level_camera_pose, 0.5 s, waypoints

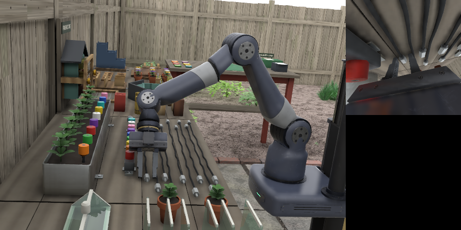R -42 456 1021, 6 81 -59, 100 -1 9, 29. Base. Camera 472, 2 26 97, 100 -7 0
R490614505506581441600499509029 B500500500

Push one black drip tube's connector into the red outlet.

R490614505506580441600499509000
